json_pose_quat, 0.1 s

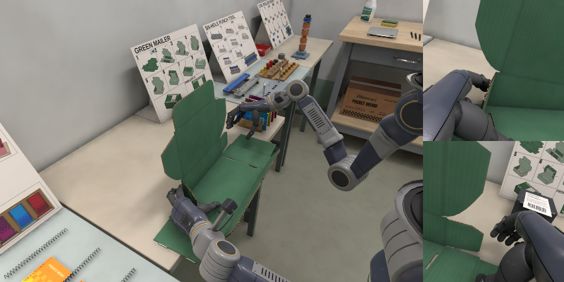R 550 -237 855, 20 44 -88, 97 -1 22, 62, tips 15 8 124, 21 85 126, 4 86 125, -13 86 122, -27 84 111. L 521 80 821, 29 -83 -48, -95 -18 -26, 96, tips 24 14 123, 23 -98 126, 6 -106 125, -10 -40 66, -21 -39 60. Base. Camera 211 514 1402, 42 -69 -59, -86 -52 0
{"right": {"position": [0.550, -0.237, 0.855], "rotation": [0.080, -0.669, -0.701, -0.236], "gripper": 0.062, "thumb": [0.015, 0.008, 0.124], "index": [0.021, 0.085, 0.126], "middle": [0.004, 0.086, 0.125], "ring": [-0.013, 0.086, 0.122], "little": [-0.027, 0.084, 0.111]}, "left": {"position": [0.521, 0.080, 0.821], "rotation": [0.231, 0.617, -0.598, 0.455], "gripper": 0.096, "thumb": [0.024, 0.014, 0.123], "index": [0.023, -0.098, 0.126], "middle": [0.006, -0.106, 0.125], "ring": [-0.010, -0.040, 0.066], "little": [-0.021, -0.039, 0.060]}, "base": [0.000, 0.000, 0.000]}

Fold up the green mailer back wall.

{"right": {"position": [0.577, -0.228, 0.847], "rotation": [0.079, -0.668, -0.701, -0.235], "thumb": [0.015, 0.009, 0.124], "index": [0.021, 0.086, 0.125], "little": [-0.028, 0.087, 0.109]}, "left": {"position": [0.521, 0.071, 0.804], "rotation": [0.217, 0.613, -0.604, 0.461], "gripper": 0.086, "thumb": [-0.001, 0.004, 0.122], "index": [0.022, -0.092, 0.127], "middle": [0.006, -0.105, 0.125], "little": [-0.022, -0.039, 0.060]}, "base": [0.000, 0.000, 0.001]}
